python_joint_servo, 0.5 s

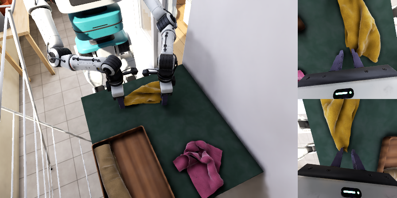R joints 54 -1 -46 66 37 -107 -35, 525 -30 40, -1 0 -100, 98 -19 -1, 34. L joints 58 15 -47 60 46 -99 -78, 581 174 26, 0 0 -100, -96 29 0, 33. Torso joints 378. Base. Camera 1050 -73 784, -54 19 -82, 38 93 -3
right.servo_j([0.941, -0.011, -0.811, 1.158, 0.652, -1.860, -0.614])
right.gripper.move(0.034)
left.servo_j([1.007, 0.261, -0.817, 1.045, 0.808, -1.726, -1.359])
left.gripper.move(0.033)
torso.move(0.378)
base.move(0.000, 0.000, 0.000)

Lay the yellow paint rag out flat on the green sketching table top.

right.servo_j([0.932, -0.020, -0.815, 1.103, 0.653, -1.824, -0.636])
left.servo_j([0.983, 0.277, -0.817, 1.076, 0.814, -1.742, -1.348])
